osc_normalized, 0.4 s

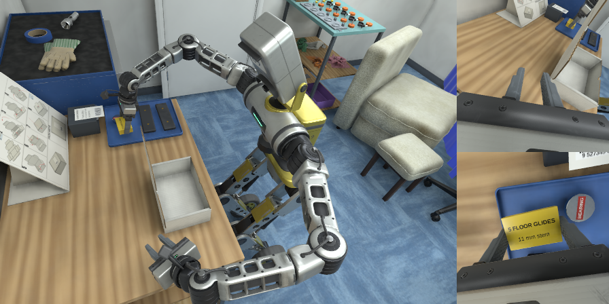R 562 -324 60, 26 3 -97, 10 -99 0, 84. L 534 306 178, 37 -82 -44, -91 -42 3, 30. Base. Camera 535 647 902, -31 -61 -73, -93 35 10

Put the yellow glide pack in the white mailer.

[-0.325, 0.350, 0.248, 0.000, -0.006, -0.061, -0.35, 0.000, 0.000, 0.000, 0.000, 0.000, 0.000, 0.45, 0.000, 0.000, 0.000]
